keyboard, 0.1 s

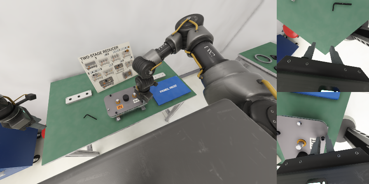R 30 557 310, 0 100 0, 71 0 -71, 18. L -496 473 133, 1 100 0, 81 0 -58, 48. Base. Camera 665, 0 82 57, 100 0 0

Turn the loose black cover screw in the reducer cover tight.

R> q12
